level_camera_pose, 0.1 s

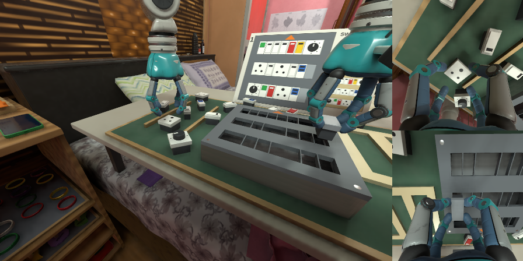R 232 106 219, 0 100 1, -23 -1 97, 30, tips 0 -22 122, 22 0 122, 0 22 122, -22 0 122. L -73 131 351, -2 100 0, 52 1 85, 56, tips 0 35 123, 35 0 123, 0 -35 123, -35 0 123. Camera 203, 0 50 87, 100 0 0
R558526305500600501477499597030t500500500i500500500m500500500r500500500 L482533338498600500552501585056t500500500i500500500m500500500r500500500

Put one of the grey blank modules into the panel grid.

R558529305500600501476499597015t500506498i491500497m500491497r510500496 L482534337498600500552501586056
